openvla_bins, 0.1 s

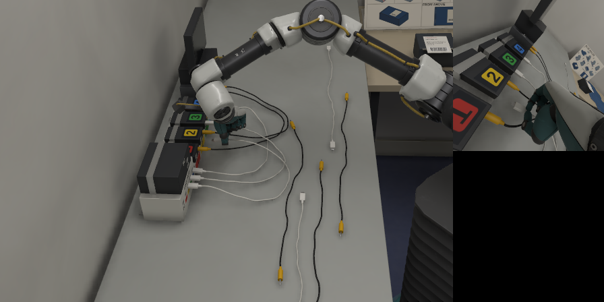R 4 -29 1535, 13 79 60, 17 -62 77, 0, tips 17 36 106, 20 49 108, 7 45 63, -10 43 57, -22 41 52. Base. Camera 1815, -8 -78 -62

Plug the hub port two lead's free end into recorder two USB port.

127 129 128 128 128 128 0 128 128 128 128 128 128 128 128 128 128 128 128 128 128 127 128 128 128
